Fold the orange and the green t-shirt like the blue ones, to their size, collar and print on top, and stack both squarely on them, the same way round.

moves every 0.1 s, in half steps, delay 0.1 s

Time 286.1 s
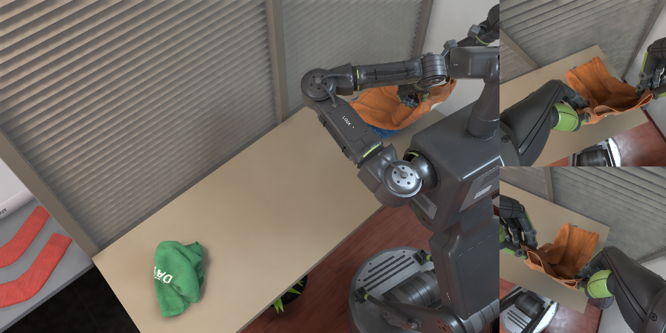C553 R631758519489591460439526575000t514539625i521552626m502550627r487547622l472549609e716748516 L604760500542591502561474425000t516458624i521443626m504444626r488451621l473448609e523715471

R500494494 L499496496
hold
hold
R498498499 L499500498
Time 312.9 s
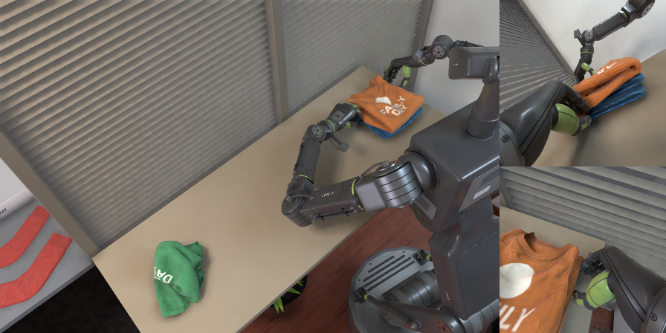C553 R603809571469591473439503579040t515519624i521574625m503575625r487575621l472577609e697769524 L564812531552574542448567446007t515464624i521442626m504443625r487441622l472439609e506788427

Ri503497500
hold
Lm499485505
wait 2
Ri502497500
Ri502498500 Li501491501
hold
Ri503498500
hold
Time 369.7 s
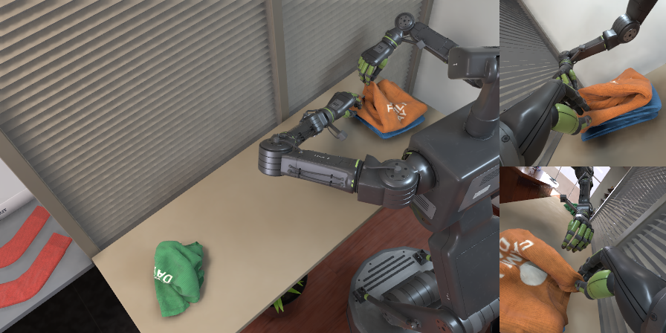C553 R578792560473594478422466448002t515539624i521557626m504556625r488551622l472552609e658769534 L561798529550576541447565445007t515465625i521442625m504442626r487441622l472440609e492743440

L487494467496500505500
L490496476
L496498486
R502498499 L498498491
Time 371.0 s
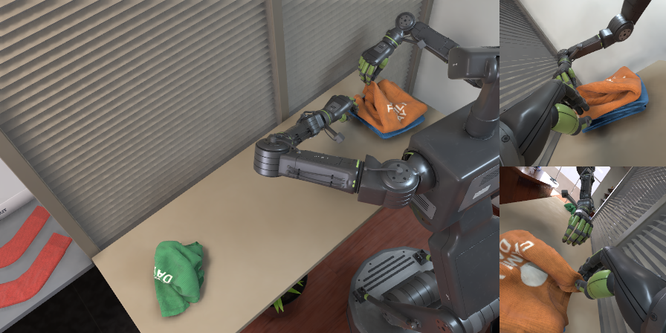C553 R578791559473594479422466448001t516541624i521556626m504556625r488551622l472552609e659769534 L557797524546580538444560443010t515466625i521441625m504441625r487440622l472439609e490736435

R509488492498500501500 L496492522494500507500t500502500
R509488492 L496490522494500507500t500503500i500497500m500498500r500497500l500497500
R510488493 L493490523494500507500
R510488493499500502500 L493490523493500509500t500502500i500498500m500497500r500498500l500497500
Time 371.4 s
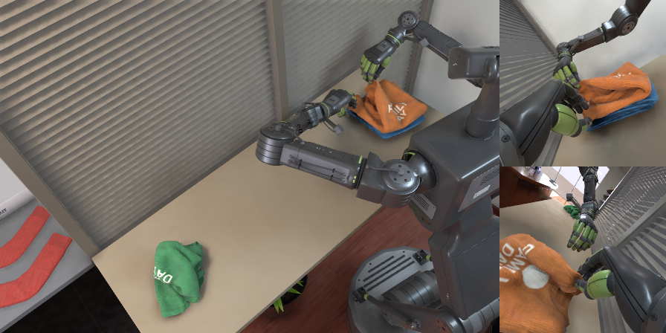C553 R580789558473594478422465448001t516541624i522557626m505556625r488551622l472552609e661769534 L556795529542584535441555440016t515468625i521438625m504438625r487437622l473435609e493730441

R508488494 L494492521493500509500m500498500l500498500
R509488492 L494490521496500507500t500502500i500498500m500497500r500498500l500498500
R509488492 L494490521496500507500t500502500i500498500
R508490494498500501500 L494492521494500507500t500503500i500498500m500498500r500498500l500498500
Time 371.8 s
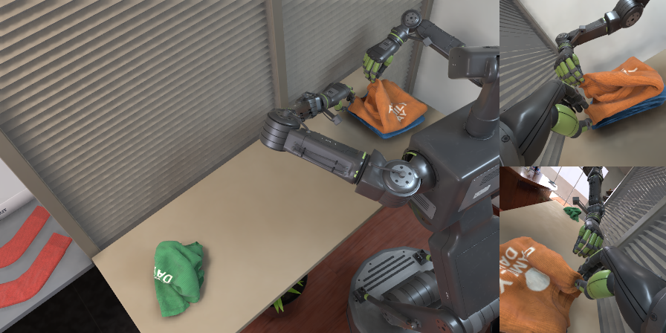C553 R582787557472593477423464448001t516541624i522557626m505556625r488551622l472552609e663770533 L554794534538587531438548438020t515470625i521436625m504435625r487435622l472433609e497724447

R506490493 L497492518495500505500t500502500
R505492495 L497494512496500505500i500499500
R504494495 L498496506
R502494494 L497496503499500502500
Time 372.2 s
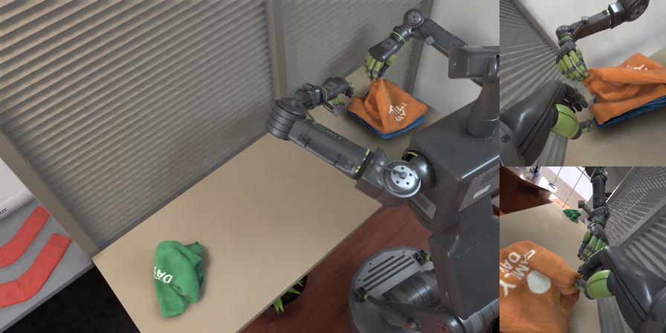C553 R583785557471593476423463449001t516541624i522557626m505556625r488551622l472552609e665770533 L553793538534590527436543437024t515473625i521434625m504433626r487433622l472431609e501719452

hold
hold
R501498498
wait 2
L504498499499500502500
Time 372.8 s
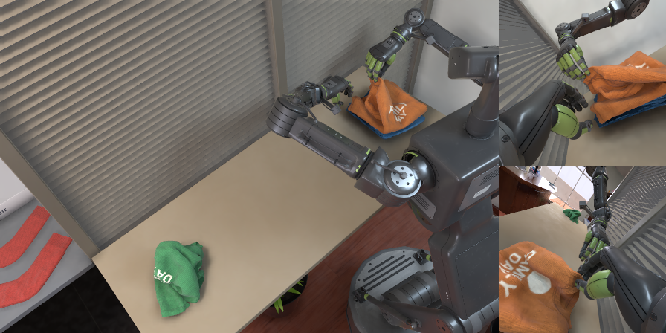C553 R583785556471593476423463449001t516541624i522557626m505556625r488551622l472552609e665770533 L553793539533590527436543436025t515473625i521434625m504433626r487433622l472431609e502718452

R502496499499500502500 L510498501
R506494500 L517498505497500503500
R511496499499500502500 L524498511496500505500i500499500m500499500r500499500
R513494499497500503500 L531498515494500507500
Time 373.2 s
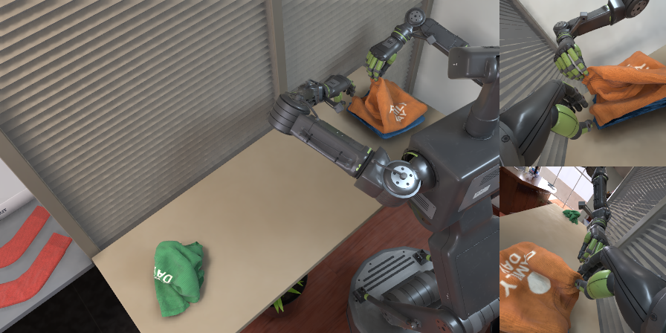C553 R584784557470592476423462449001t516541624i522557626m505556625r488551622l472552609e665770533 L555793540531591526435540436025t515473625i521433625m504433626r487433622l472431609e503717454

R513494499497500503500 L535498514493500509500t500501500l500499500
R512494501497500503500 L534498514493500510500
R512494501497500503500 L530500513493500510500
R510494501497500503500 L524502511493500510500e535486529
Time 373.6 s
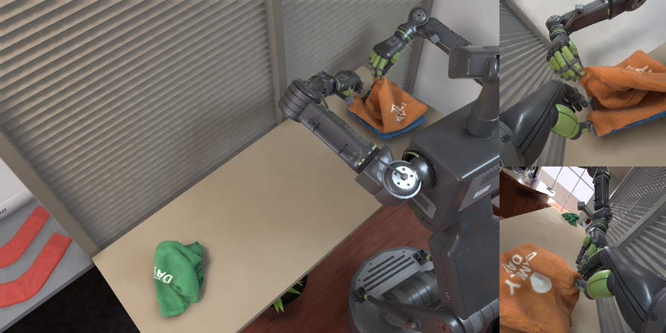C553 R586784557468591474424459449001t516541624i522557626m505556625r488551622l472552609e667770533 L561793543526594521433534434026t515474625i521433625m504432626r487432622l472430609e510713461

R509494498 L519504505493500509500
R505496497499500502500 L510504501494500507500
R503496497 L503506497
L501512496499500502500e498516506
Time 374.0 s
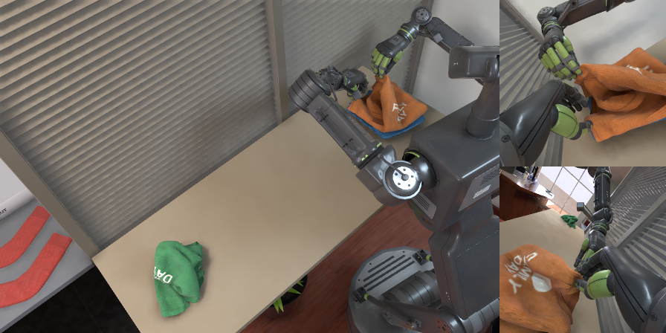C553 R588783558466590473425457450001t516541624i522557626m505556625r488551622l472552609e668771533 L565795545519597516430525433027t515474625i521433625m504432626r487432622l472430609e517710465

L501520496e491526504
L499524496e490530505
L499526496e492530506
L499526496
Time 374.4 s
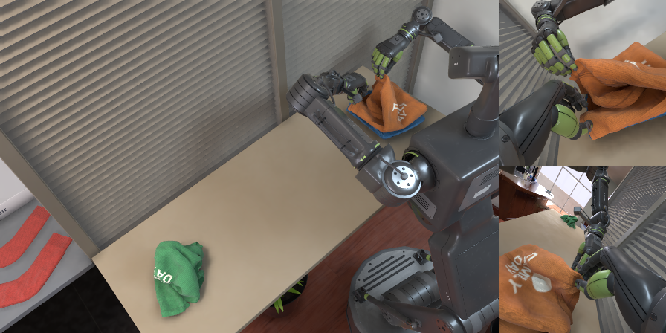C553 R588783558466590473425457450001t516541624i522557626m505556625r488551622l472552609e668771533 L566799545519597516430525433027t515474625i521433625m504432626r487432622l472430609e516714466

L499520496
L499512496
L499506498500498500500
hold
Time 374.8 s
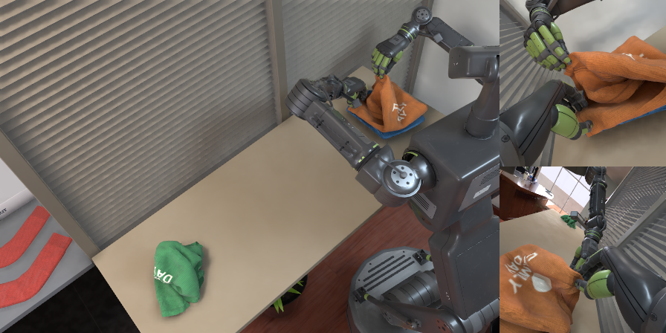C553 R588783558466590473425457450001t516541624i522557626m505556625r488551622l472552609e668771533 L565804545519597516430525433027t515474625i521433625m504432626r487432622l472430609e515718466

hold
Lt500499500m500501500r500504500l500504500
L501498496t501493498i500503499m500502499r500506500l500506500
Lt501488497i500505499m500503499
Lt501487497i500506499m500504499
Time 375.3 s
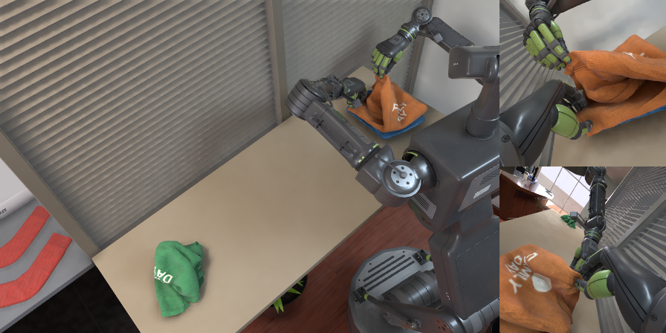C553 R588783558466590473425457450001t516541624i522557626m505556625r488551622l472552609e668771533 L565804545519597516431524432024t515472624i521433625m504433625r487436622l472434609e515718467

Lt501488497i499506499
Lt502483493i499510497m500506498r500501500l500502500
Lt502484493i499510497m500506498r500502500l500503500
Lt502486494i500510497m500506498r500503500
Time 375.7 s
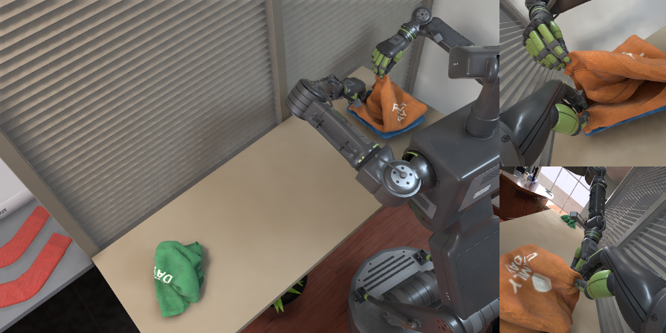C553 R588783558466590473425457450001t516541624i522557626m505556625r488551622l472552609e668771533 L566804545519597516431524432001t516456620i520441624m504438624r487438622l472436609e515718467

Lm500505499l500502500
Lt502485493i500511496m500505499r500503500l500502500
Li499512496m500505499l500503500
Lt501484493i499513496r500503500
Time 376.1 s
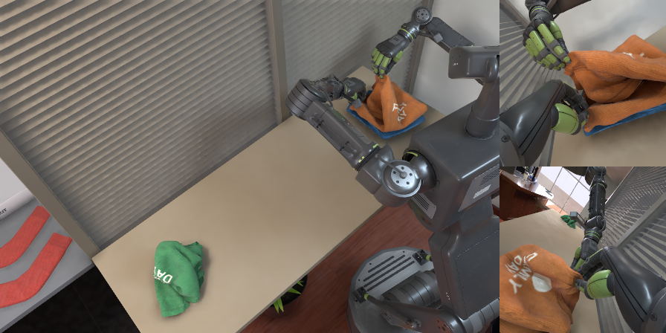C553 R588783558466590473425457450001t516541624i522557626m505556625r488551622l472552609e668771533 L566804545519597516431524432000t517455620i521441624m504442624r487442622l472440609e515718467

Lm501505498
Lt502483492i500514495m501506498l500502500
Li500515495r500502500
Lt502482492m500506498
hold
Lt502481491i499516494m500507498r500501499l501501500
Lm500508497r500502499l501502500
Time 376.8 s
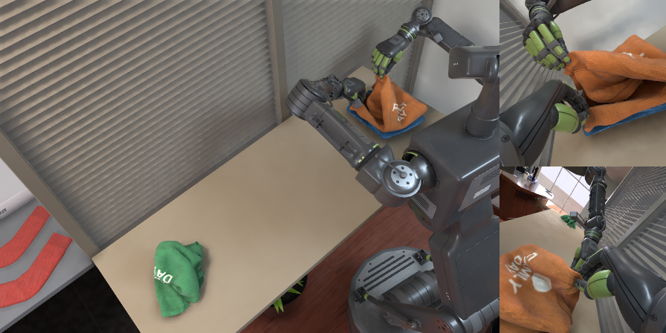C553 R588783558466590473425457450001t516541624i522557626m505556625r488551622l472552609e668771533 L566804545519597516431524432000t517454621i521441625m504443625r487446621l472444609e515718467

Lt502481490l500502500
Lt502480490
Li499517493
L499498498501500498500
L501498498503500497500
L504496501506500493500
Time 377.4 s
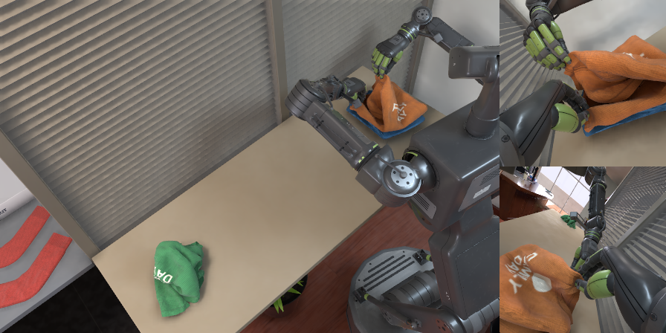C553 R588783558466590473425457450001t516541624i522557626m505556625r488551622l472552609e668771533 L566804545520597516431525432000t517454621i521441626m504444625r487448621l472446609e515719467

L506494502509500492500
L505494504510500488500
L508496502512500487500
L509498505513500485500
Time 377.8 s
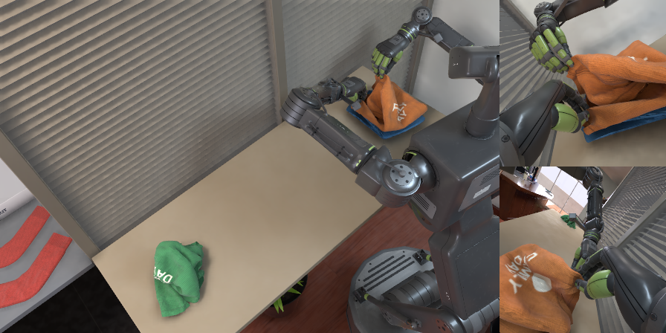C553 R588783558466590473425457450001t516541624i522557626m505556625r488551622l472552609e668771533 L567803546527594522433534434000t517454621i521441626m504444625r487448621l472446609e511724465

L509498505513500485500
L509498505513500485500
L511500505513500485500
L511502505513500485500
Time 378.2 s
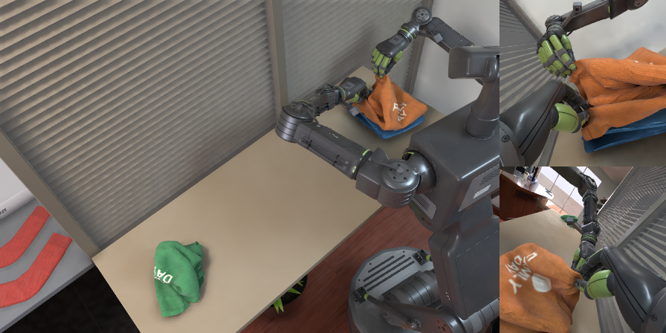C553 R588783558466590473425457450001t516541624i522557626m505556625r488551622l472552609e668771533 L570803548535589529437546437000t517454621i521441626m504444625r487448621l472446609e506735461

L511502505513500485500
L509504505515500485500
L512506503513500485500
L512506503510500486500
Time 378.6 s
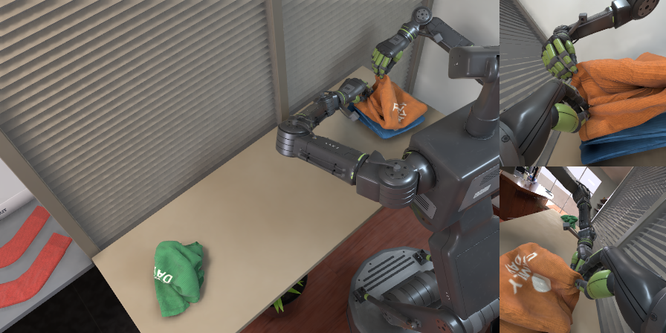C553 R588783558466590473425457450001t516541624i522557626m505556625r488551622l472552609e668771533 L573804550546580538443560443000t517454621i521441626m504444625r487448621l472446609e504747459

L510504503509500490500
L506502500508500494500
L504500499505500495500
hold
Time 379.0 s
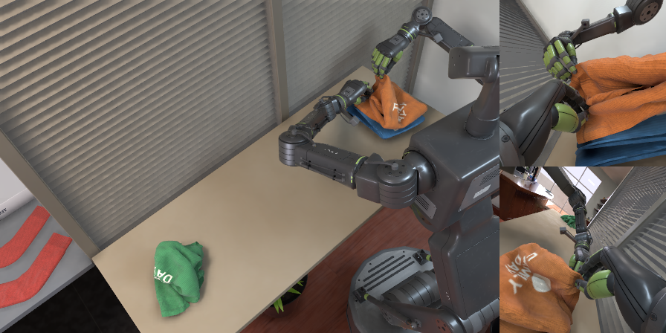C553 R588783558466590473425457450001t516541624i522557626m505556625r488551622l472552609e668771533 L575805551551575542448566447000t517454621i521441626m504444625r487448621l472446609e505756457

hold
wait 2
R501494496
R502492494
R503488490
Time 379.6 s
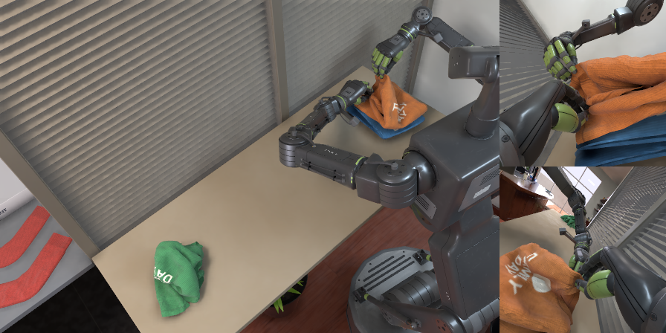C553 R588783557466590473425457450001t516541624i522557626m505556625r488551622l472552609e668771533 L575805551552574543448567447000t517454621i521441626m504444625r487448621l472446609e506757457

R504484487
R506480485501500498500
R507478483e512488503
R507476483
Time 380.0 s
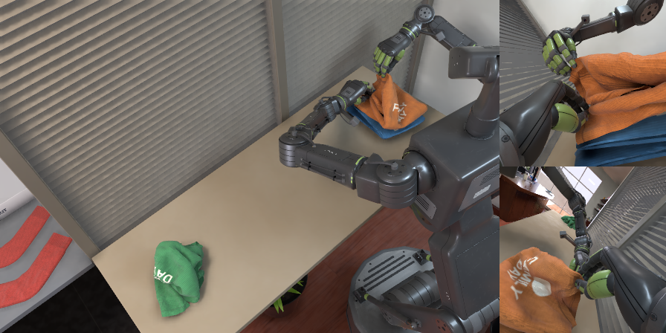C553 R589779555467590473425457450001t516541624i522557626m505556625r488551622l472552609e670770533 L575805551552574543448567447000t517454621i521441626m504444625r487448621l472446609e506757457

R507476481502500499500
R507476481
R507476483 L499500498
R504478485 L499502498
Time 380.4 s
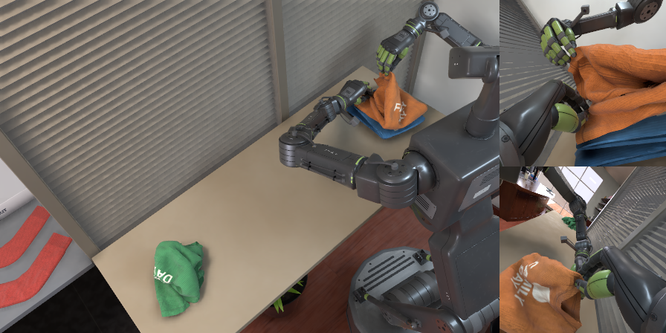C553 R591775552468591474424459450001t516541624i522557626m505556625r488551622l472552609e673768533 L575805551552574543448567447000t517454621i521441626m504444625r487448621l472446609e506757457

R504482487501500498500 L499504496
R503488490 L497502495
R502492492 L497500497t501483492i499516494
R502494494 L499500498t501487494i499513495m501505498
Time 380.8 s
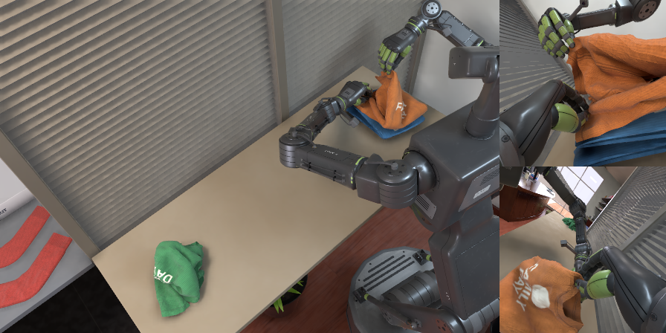C553 R592772550468591474424459449001t516541624i522557626m505556625r488551622l472552609e675768533 L575806551552574543448567447000t517454621i521441626m504444625r487448621l472446609e506758457

Lt500489495i499512496
Lt500493498i500510497m500503499r500498501l500499500
L501498498t499505501i500503499m500498500r500493501l500494500
Lt498512502i500498499m500495500r501492500l501494500
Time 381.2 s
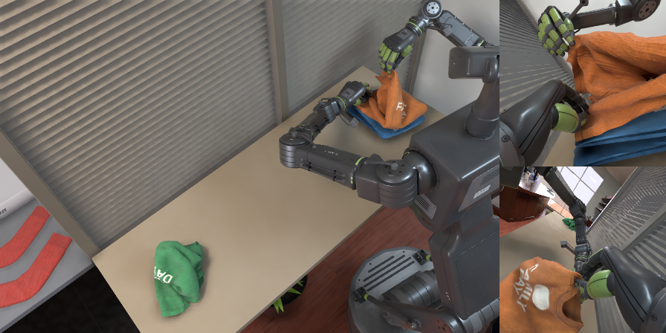C553 R592771550468591474424459450001t516541624i522557626m505556625r488551622l472552609e675767533 L575806551552574543448567447000t517455622i521441626m504443625r487447622l472445609e506758457

L501496498t498514502i500496500m500494500r500492500l499491500
Lt499516502i500493500m500494500r500493500l500493500
L501496498t499515502m500496500r500495500l500494500
L499492498t499515502r500497500
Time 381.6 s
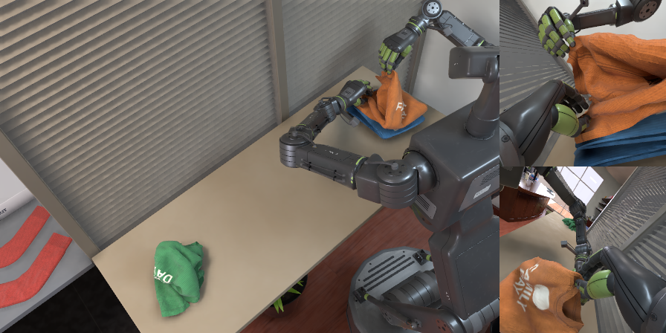C553 R592771550468591474424459450001t516541624i522557626m505556625r488551622l472552609e675767533 L575805551552574543448567447014t515465623i521436625m504436625r487436622l472435609e506758457

L494488498t499515502m500499500r500498500l500498500
L492482498t500513502
L490478497
L490474497497500503500t499506501
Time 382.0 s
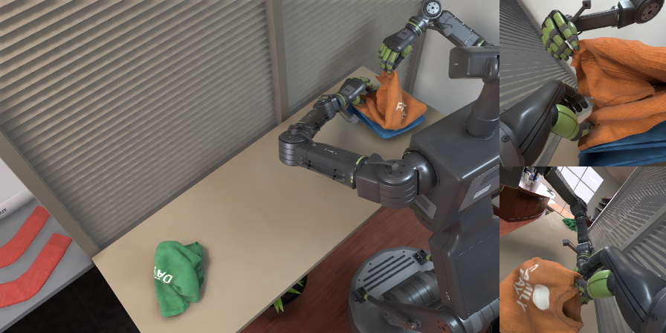C553 R592772550468591474424459450001t516541624i522557626m505556625r488551622l472552609e675767533 L574803552552574543448567447028t515478625i521435625m504435625r487434622l472432609e505756457

L487474496494500507500t499502500
L476474489493500509500t500494499
L468474480491500510500t500492499
L461474476490500512500t500493499
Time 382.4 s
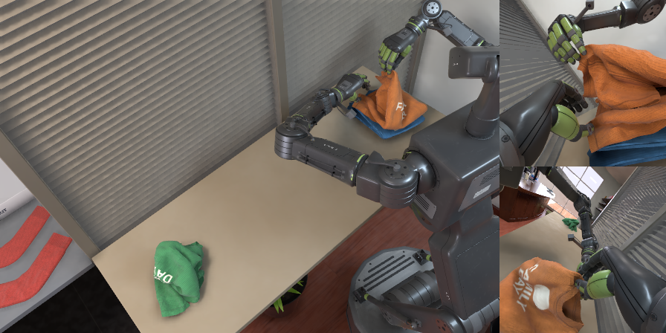C553 R592772550468591474424459449001t516541624i522557626m505556625r488551622l472552609e675767533 L570798550548578539445562444028t515478625i521435625m504435625r487434622l472432609e503748457

L458478471490500512500t500496500
L458484471491500510500
L463488471491500510500
L465490471493500509500
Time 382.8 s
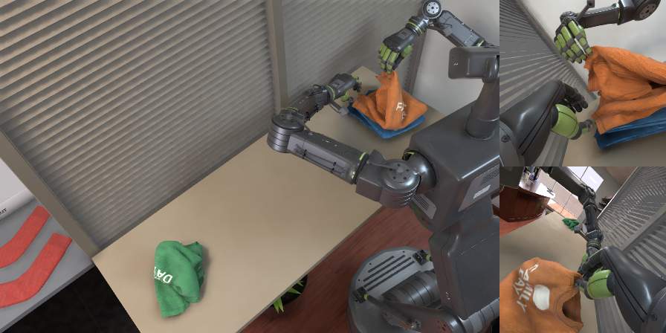C553 R592771550468591474424459449001t516541624i522557626m505556625r488551622l472552609e675767533 L561794545541585534440553440023t515473624i521435625m504435625r487434622l472432609e500735454

L465492471494500507500
L465494471495502505500
L466494472496502505500
L476496476496500505500
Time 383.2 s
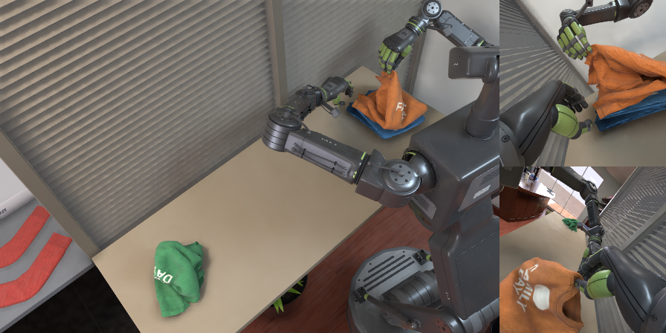C553 R592772550468591474424459450001t516541624i522557626m505556625r488551622l472552609e675767533 L553793539537588530438548438023t515472624i521435625m504435625r487434622l472432609e497728449

L485498485
L494498492
hold
L501498498
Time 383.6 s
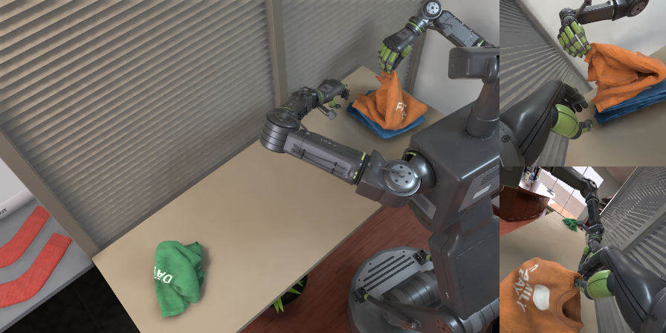C553 R592772550468591474424459449001t516541624i522557626m505556625r488551622l472552609e675767533 L550793537535589529437546437023t515472624i521435625m504435625r487434622l472432609e496726446

hold
Lm500499500l500499500
R497498497 L499496496
R495498496502500499500 L500494492500498500500i500499500
R489498495504500495500 L499492487498496501500
R483498493506500493500 L499490483496496501500t500501500m500499500r500499500
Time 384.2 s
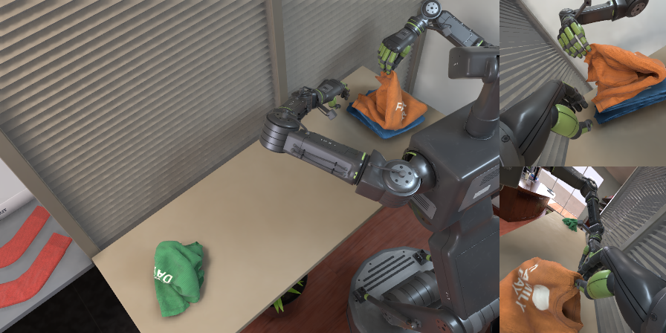C553 R591772550469592475424460449001t516541624i522557626m505556625r488551622l472552609e675767533 L550793536535589529437546437023t515472624i521435625m504434625r487434622l472431609e496725446

R479500492506500493500 L496488476496496501500
R474500490509500492500 L498486472496494501500i500499500r500499500l500499500
R467504491510500488500 L496484470496492501500
R465506492512500487500 L497480468496490501500t500501500i500499500m500499500r500499500l500498500
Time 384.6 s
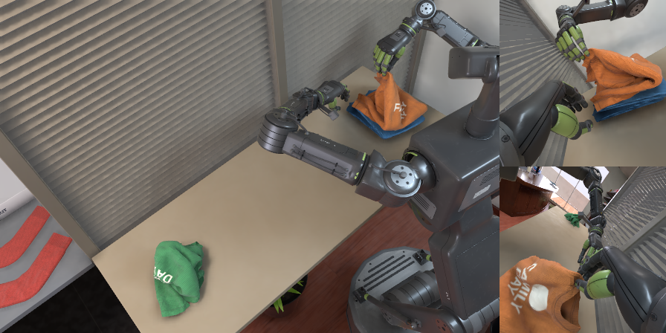C553 R587772549474594479422467448001t516541624i522557626m505556625r488551622l472552609e671766534 L549791532533590528439543433025t515473625i521434625m504433625r487433622l472431609e495721442

R464508494512500487500 L495480465494490500500
R464510494512500487500 L495482465494492500500t500501500i500499500m500499500r500499500
R464516496512500487500 L497482466494492500500
R465522498512500489500 L497482466494492500500t500501500i500498500m500499500r500499500l500499500
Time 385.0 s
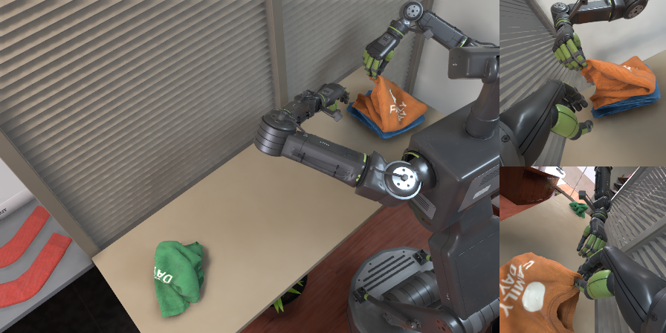C553 R579775548484598487419479445001t516541624i522556626m505556625r488551622l472552609e663763536 L548787525531591526444540427027t515474624i521433625m504432625r487432622l472430609e493716436

R465526500512500489500 L497482468493492502500r500499500
R465532500512500487500 L497480468493492502500t500502500m500499500r500499500
R466536501512500487500 L499482468496492501500
R470536502512500487500 L498484472496492501500m500499500r500499500l500499500
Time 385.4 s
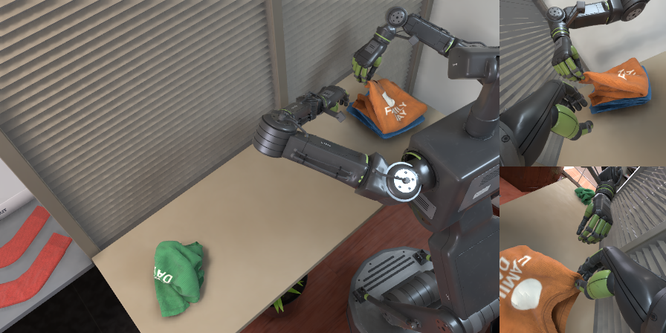C553 R571781549494600495418492444001t516541624i522556625m505556625r488551622l472552609e654761536 L547784518529593524449536422029t514475624i521431625m504431625r487431622l472429609e494709430

R477536502512500487500 L498486477496494501500
R480534503512500489500 L499488481496496501500
R484534504512500489500 L501492488498498501500
R487532502510500488500 L502494492
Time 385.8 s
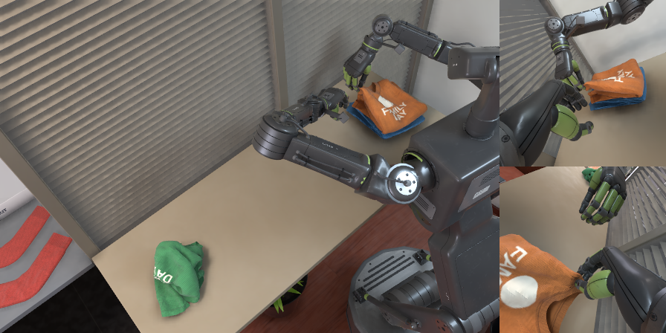C553 R566788550503600502417504444001t516541624i522556625m505556625r488551622l472552609e647761536 L546781513527593523452534419031t514476624i521431625m504430625r487430622l472428609e494704425

R489532503510500488500 L501496496500498500500
R491532502509500490500 L501498498
R493530502509500492500
R496526501509500492500
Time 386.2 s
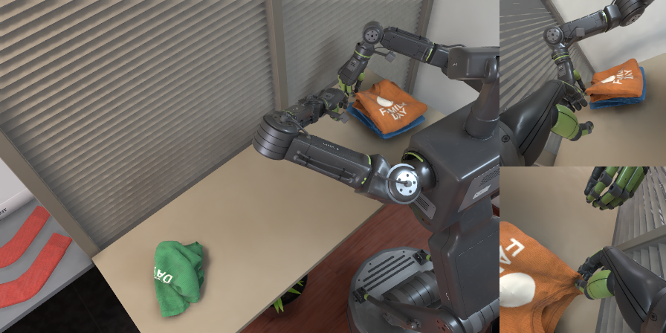C553 R563797552513599510418516445001t516541624i522556625m505556625r488551622l472552609e642761535 L545781512527594522454533418031t514476624i521431625m504430625r487430622l472428609e494704424

R498520499508500494500
R501514498505500495500
R501510498503500497500
R500504500t502527487
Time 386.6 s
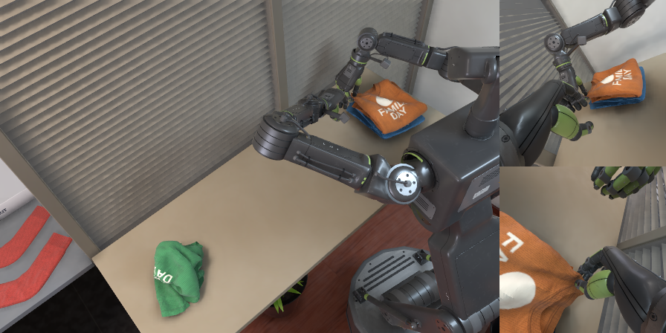C553 R562801552517597514419523446001t516541624i522556625m505556625r488551622l472552609e639762534 L545781512527594522453533418031t514476624i521431625m504430625r487430622l472428609e494704424

Rt501521491i498488495m500494497r500501500l500502500
R502498499t500506497i499496498m500499499r500506500l500506500
Rt499496500i499502500m499502500r500507500l500507500
Rt499494501i500502500m499503500r500507500l500506500
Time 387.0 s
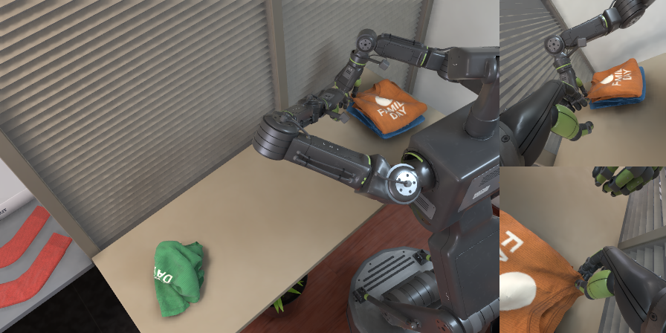C553 R562803553519597515419524446001t516540624i521557625m504556625r488553622l472555609e639762533 L545781512527594522453533418031t514476624i521431625m504430625r487430622l472428609e494704424

Rt499494501l500504500
Rt499494500i500504500m500504500r500505500l500505500
Rr500503500
Rt500498500
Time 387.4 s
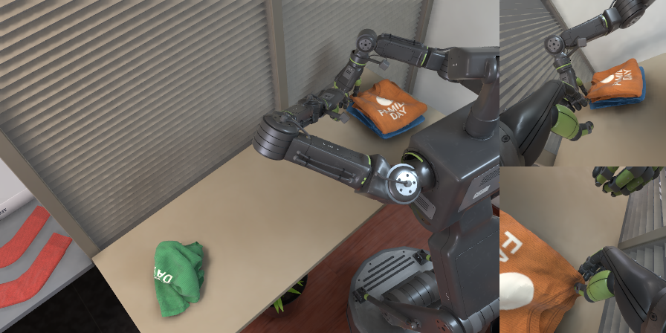C553 R562803553519597515419524446011t515534624i521559625m504560625r488560622l472562609e639762533 L545781512527594522453533418031t514476624i521431625m504430625r487430622l472428609e494704424

hold
R502496499t500497500i500503500m500503500r500503500l500503500
hold
R501494496t500497500i500504500m500503500r500504500l500504500
